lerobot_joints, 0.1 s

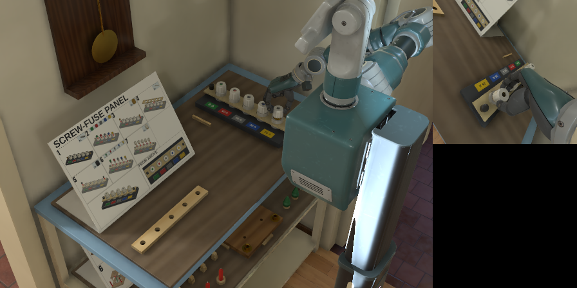R joints 47 92 -81 109 87 -21 -12, 414 -375 105, 0 0 -100, 90 43 0, 27, tips 16 25 124, 24 68 125, 6 67 125, -10 43 56, -22 42 51. Torso joints 759. Base. Camera -354 931 1309, 46 -58 -67, -79 -62 0
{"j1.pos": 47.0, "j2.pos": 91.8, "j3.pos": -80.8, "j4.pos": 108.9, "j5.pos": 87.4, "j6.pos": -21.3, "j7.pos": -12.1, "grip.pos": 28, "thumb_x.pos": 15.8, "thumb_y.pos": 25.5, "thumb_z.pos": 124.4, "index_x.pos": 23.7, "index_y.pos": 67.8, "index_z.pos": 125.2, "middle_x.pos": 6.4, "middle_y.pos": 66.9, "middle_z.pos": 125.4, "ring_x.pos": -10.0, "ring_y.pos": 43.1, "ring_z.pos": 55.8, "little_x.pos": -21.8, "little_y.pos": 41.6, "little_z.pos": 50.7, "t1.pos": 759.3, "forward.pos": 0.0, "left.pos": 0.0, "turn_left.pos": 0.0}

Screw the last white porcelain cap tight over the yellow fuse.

{"j1.pos": 46.4, "j2.pos": 92.1, "j3.pos": -81.4, "j4.pos": 112.5, "j5.pos": 59.7, "j6.pos": -21.9, "j7.pos": 23.8, "grip.pos": 13, "thumb_x.pos": 15.8, "thumb_y.pos": 45.5, "thumb_z.pos": 118.4, "index_x.pos": 22.0, "index_y.pos": 57.3, "index_z.pos": 122.4, "middle_x.pos": 6.1, "middle_y.pos": 59.6, "middle_z.pos": 123.1, "ring_x.pos": -10.0, "ring_y.pos": 42.7, "ring_z.pos": 55.8, "little_x.pos": -21.4, "little_y.pos": 41.6, "little_z.pos": 50.6, "t1.pos": 759.2, "forward.pos": 0.1, "left.pos": -0.1, "turn_left.pos": 0.0}
